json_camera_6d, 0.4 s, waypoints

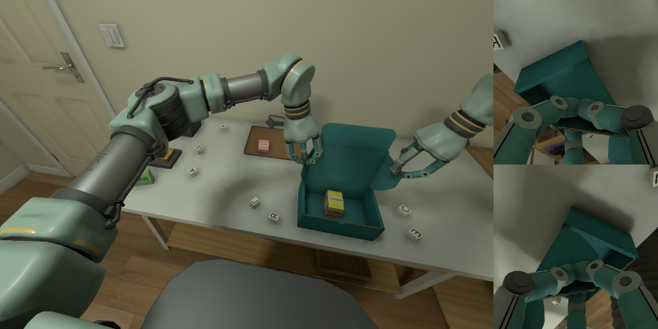R 407 19 533, -30 64 71, -28 65 -70, 0, tips 0 -7 145, 7 1 145, -7 6 146. L 168 -14 569, 30 73 61, 13 -67 73, 1, tips 0 9 144, 6 1 145, -7 -7 145. Base. Camera 1372, 0 -71 -70
{"right": {"position": [0.407, 0.019, 0.533], "rotation": [0.912, 0.410, 0.016, -0.281, 0.653, -0.703], "gripper": 0.000, "thumb": [0.000, -0.007, 0.145], "index": [0.007, 0.001, 0.145], "middle": [-0.007, 0.006, 0.146]}, "left": {"position": [0.168, -0.014, 0.569], "rotation": [-0.945, 0.138, 0.297, 0.132, -0.670, 0.731], "gripper": 0.001, "thumb": [0.000, 0.009, 0.144], "index": [0.006, 0.001, 0.145], "middle": [-0.007, -0.007, 0.145]}, "base": [0.000, 0.000, 0.000]}

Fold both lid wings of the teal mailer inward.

{"right": {"position": [0.389, 0.024, 0.531], "rotation": [0.772, 0.603, -0.202, -0.560, 0.495, -0.665], "gripper": 0.008, "thumb": [0.000, 0.007, 0.137], "index": [-0.013, -0.007, 0.132], "middle": [0.011, -0.009, 0.131]}, "left": {"position": [0.182, -0.004, 0.561], "rotation": [-0.933, 0.355, 0.058, -0.179, -0.599, 0.781], "gripper": 0.001, "thumb": [0.000, -0.002, 0.138], "index": [-0.013, 0.007, 0.133], "middle": [0.007, 0.004, 0.134]}, "base": [0.000, 0.000, 0.000]}
